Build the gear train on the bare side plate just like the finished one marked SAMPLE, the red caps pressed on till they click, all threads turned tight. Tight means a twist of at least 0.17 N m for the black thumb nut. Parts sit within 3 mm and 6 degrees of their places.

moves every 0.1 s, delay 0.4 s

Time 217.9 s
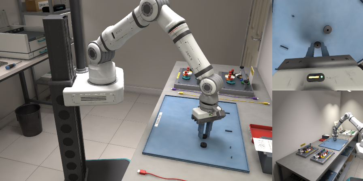C525 R573648460500600500406500466023e521527504

R508469539500496500500
R511480548500492500500
R512489551501489500500
R511495553501488500500
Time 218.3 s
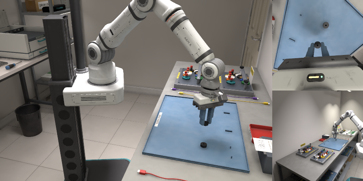C525 R574631465500600500406500465023e516517512

R511499554501487500500
R511500554500487500500
R512500553500487500500
R512499553501488500500
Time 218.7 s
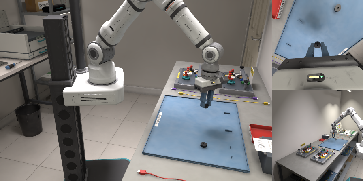C525 R579626487500600500413500451023e515510524

R511499553501488500500
R511500554501487500500
R512500554500487500500
R512500553500488500500
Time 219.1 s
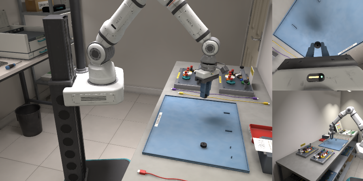C525 R584625511500600500424500435023e517507535

R511500553501488500500
R511500553501487500500
R512499553501487500500
R512500554501487500500
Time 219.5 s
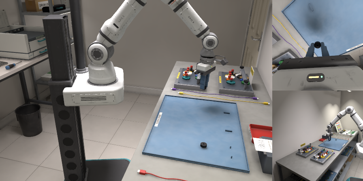C525 R589626535500600499437499422023e519507547

R511500554500488500500
R511500553500488499500
R512500553501487499500
R512500553501487500500
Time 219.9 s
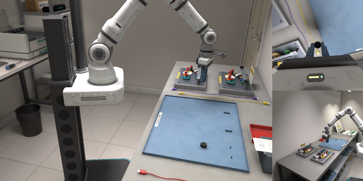C525 R594625558499600500454500411023e522509557

R512500554500488500500
R511500554500488500500
R511500553501487500500
R512500553501487500500
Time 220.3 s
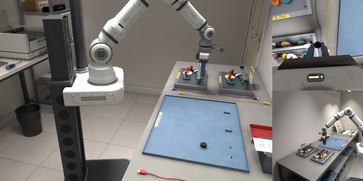C525 R599625582500600500472500404023e525512569

R512500553501488500500
R512500554500488500500
R512500553500487500500
R512500553501487499500
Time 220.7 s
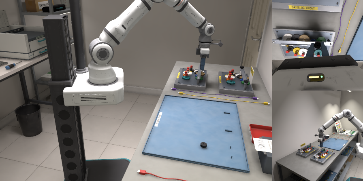C525 R604626606500600500491500400023e529519580

R511500551501488499500
R509501543501488500500
R507504534500489500500
R505507522
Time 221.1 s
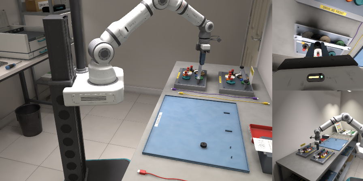C525 R609625629500600500510500401023e532529593

R503508511
R501505504501500500500
hold
hold
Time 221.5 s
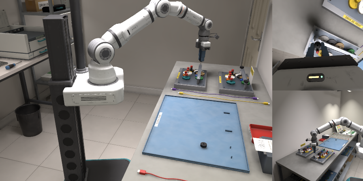C525 R612627645500600499524499403023e535540601

hold
R499501499
R499503499
R499504500
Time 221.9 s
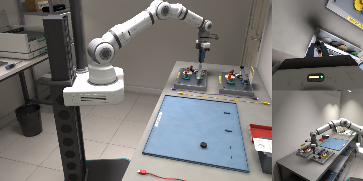C525 R612628646500600500524500403023e536541601

R500505500
R500505500
R500505500
R500505500
R500505500
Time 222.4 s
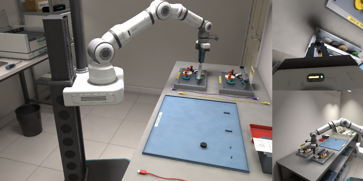C525 R612630645500600500524500403023e536542602

hold
hold
R499501500500522500500
R499501500500545500500
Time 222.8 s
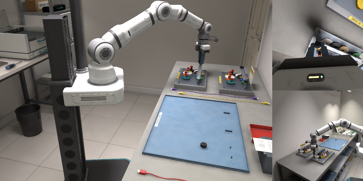C525 R612632645500600500524500403023e536543602

R500501500499554500500
R500501500499555500500
R500501499499556500500
R499501499499556500500
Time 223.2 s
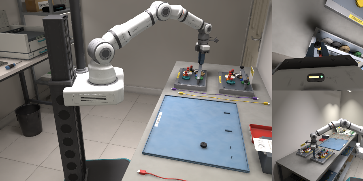C525 R612632646500600500502500400023e536543602

R499501499499555500500
R499501499499555500500
R499501499499555500500
R499501499499555500500
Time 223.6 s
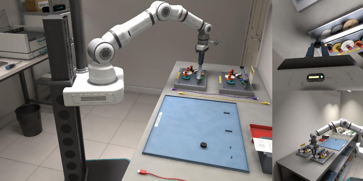C525 R612632646500600501428501431023e536542602

R499501499499555501500
R499501499500555501500
R499501499500555500500
R498501499499555500500
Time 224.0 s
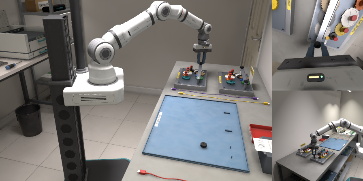C525 R612633646501600500400501506023e536542602

R498501499499555500500
R498501499500555500500
R498501499500555500500
R498501500499555501500
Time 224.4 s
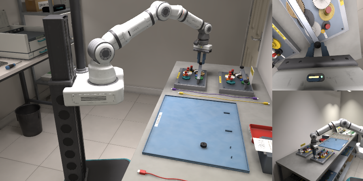C525 R612633646501600500437500578023e536543602

R498501500499555501500
R498501500500555500500
R498500500500555500500
R498500500500554500500
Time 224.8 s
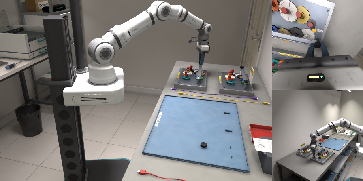C525 R612633645501600500514500599023e536543602

R498500500500554500500
R499500500500555501500
R499500500500555501500
R499500500499555500500
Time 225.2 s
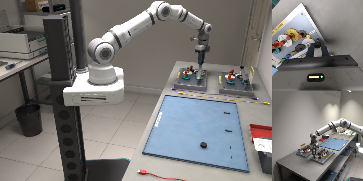C525 R612633645501600500582499557023e536542602

R499500500499555500500
R499500500500551500500
R499500500500532500500
hold
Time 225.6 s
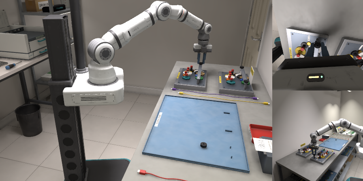C525 R612633645500600500598500478023e536543602

hold
R499500500500500500500
hold
R499500500500500500510
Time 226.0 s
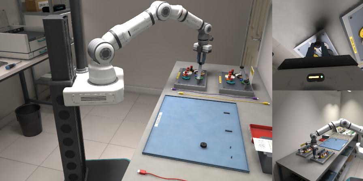C525 R612633645500600500569500427023e536543602

R499500500500500500508
hold
R500500500
R500500500500496500500
R500499500500477500500
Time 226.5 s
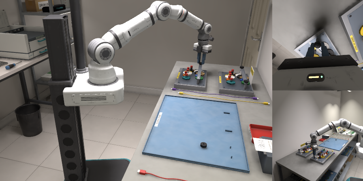C525 R612633645500600500568500427027e536542602

R500498500500456500500
R500498500500447500500
R500499500500445501500
R500500500500445501500
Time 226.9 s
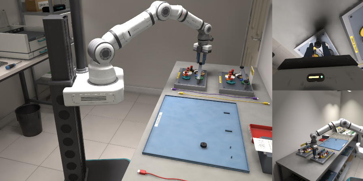C525 R612633645500600500578500438031e536542602

R500500500501445500500
R500499500501445500500
R500499499500445500500
R500500500500445500500
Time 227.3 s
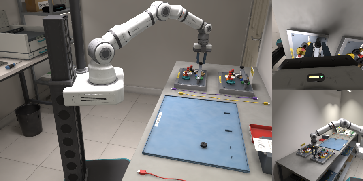C525 R612632646500600500599500514031e536543602

R500500500500445501500
R499500500500445501500
R499500500500445500500
R500499500501445500500
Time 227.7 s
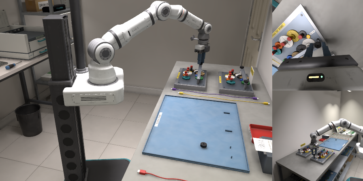C525 R612632645500600500556500583031e536542602

R500499500501445500500
R500500500500445500500
R500500500500445500500
R500500500500445500500
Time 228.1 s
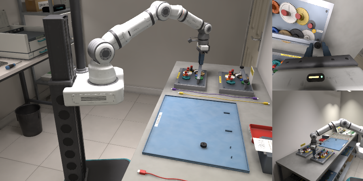C525 R612632646500600500476500597031e536542602

R500500499500445500500
R499500500500445500500
R499500500500445500500
R500499500500445500500
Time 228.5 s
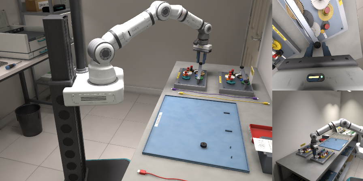C525 R612632645500600500412500548031e536542602

R500499500500445501500
R500500500500445501500
R500500500501445500500
R500500500501445500500
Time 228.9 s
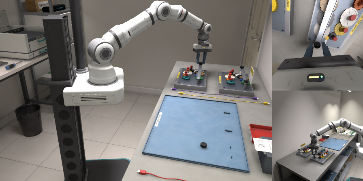C525 R612632645500600500405500467031e536542602

R500499500500445500500
R500500500500445500500
R500501500501448500500
R500501499501468500500
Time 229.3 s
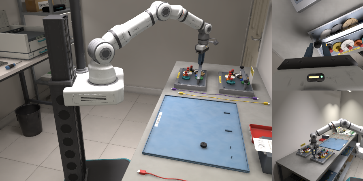C525 R612632645500600500460500408031e536543602

R500500500500489500500
hold
R499500500500500500469
hold
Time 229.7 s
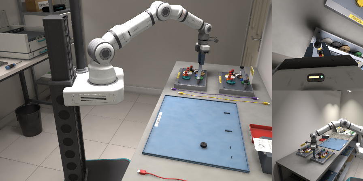C525 R612633645500600500528500404031e536543602

hold
hold
hold
hold
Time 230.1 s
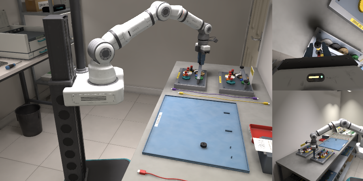C525 R612633645500600500530500404029e536543602

R500499500500504500500
R500499500500523500500
R500499500500544500500
R500499500499553500500
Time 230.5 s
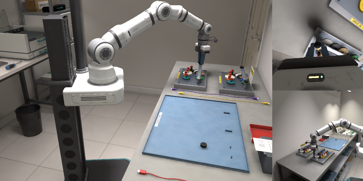C525 R612633645500600500529500404023e536543602

R500499500499555500500
R500499499499555499500
R500499499499555499500
R500499499499555500500
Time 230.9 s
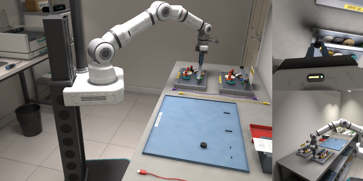C525 R612633646500600500475500403023e536543602

R500499499499555500500
R499499498499555500500
R499499498499555500500
R499499498499555500500
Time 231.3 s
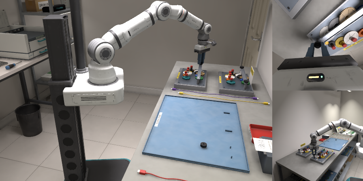C525 R612633646500600500412501453023e536543602

R499499498500555500500
R498499498500556500500
R498499498499556500500
R498499499499555501500
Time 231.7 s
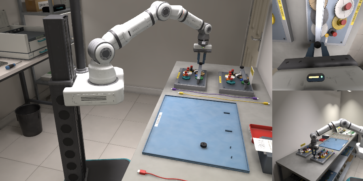C525 R612633646500600500406500533023e536543602

R498499499499555501500
R498499499499555500500
R498499499499555500500
R498499500499555500500
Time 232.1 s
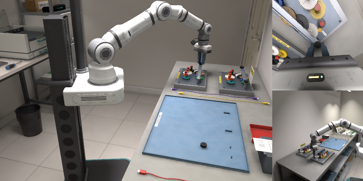C525 R613633646500600500462500592023e536543602

R498499500500555500500
R498499500500555500500
R498499500500555500500
R498499501500555500500
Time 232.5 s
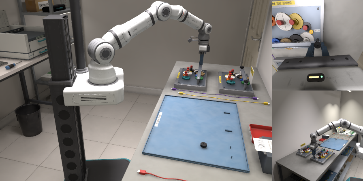C525 R613633645500600500543500590023e536543602

R498499501500555500500
R498499501500555500500
R499499501500555500500
R499499501499555500500
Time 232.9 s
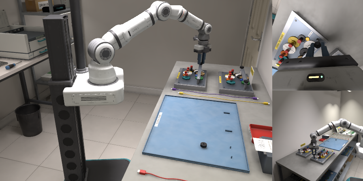C525 R612633645500600500596500529023e536543602

R499499501499551500500
R499499501500532500500
hold
R500499500500502500500
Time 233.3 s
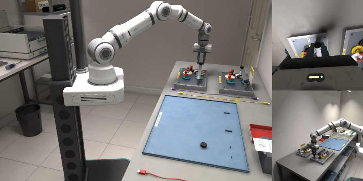C525 R612633645500600500586500449023e536543602

hold
hold
hold
hold
